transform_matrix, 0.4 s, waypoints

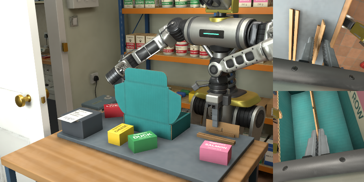R 406 -113 919, -11 70 -71, 99 16 0, 2. L 286 149 921, 0 0 -100, -99 -16 0, 20. Base. Camera 1268 749 1390, -66 -69 -29, -71 70 -4
right matrix: -0.117 0.987 -0.114 0.406 0.696 0.164 0.699 -0.113 0.708 0.003 -0.706 0.919; gripper: 0.002
left matrix: 0.164 -0.986 0.001 0.286 -0.986 -0.164 -0.001 0.149 0.001 -0.001 -1.000 0.921; gripper: 0.020
base: 0.000 0.000 0.000

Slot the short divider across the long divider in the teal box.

right matrix: -0.119 0.987 -0.109 0.406 0.695 0.161 0.700 -0.113 0.709 0.007 -0.705 0.919; gripper: 0.000
left matrix: 0.161 -0.987 0.003 0.286 -0.987 -0.161 0.001 0.149 -0.001 -0.003 -1.000 0.917
